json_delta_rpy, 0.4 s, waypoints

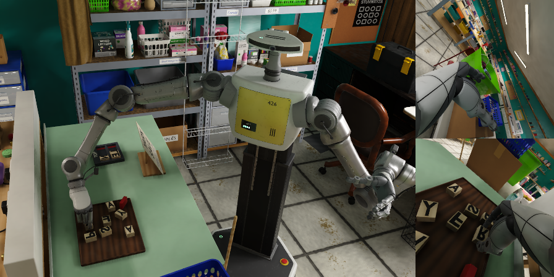R 637 -503 39, 1 1 -100, 63 78 2, 22, tips 14 23 134, 17 76 135, 7 47 75, -11 44 67. L 485 437 468, 74 -67 12, -67 -70 24, 104, tips 9 10 133, 25 -112 135, 6 -113 135, -11 -113 131. Base. Camera 1507 389 1199, -77 -35 -53, -44 90 6

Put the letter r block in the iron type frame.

{"right": {"position": {"x": -16.3, "y": -10.8, "z": 43.0}, "rotation": {"roll": -0.9, "pitch": -1.8, "yaw": 2.8}, "grip": 0.07, "thumb": {"thumb_x": 0.8, "thumb_y": 12.2, "thumb_z": -2.3}, "index": {"index_x": 1.5, "index_y": -13.8, "index_z": -3.0}, "middle": {"middle_x": 0.0, "middle_y": 0.0, "middle_z": -4.0}, "ring": {"ring_x": 0.0, "ring_y": 1.2, "ring_z": -4.8}}, "left": {"position": {"x": -0.2, "y": 0.1, "z": 0.0}, "rotation": {"roll": 0.0, "pitch": -0.1, "yaw": 0.0}}, "base": {"forward": -0.1, "left": 0.0, "turn_left": 0.0}}
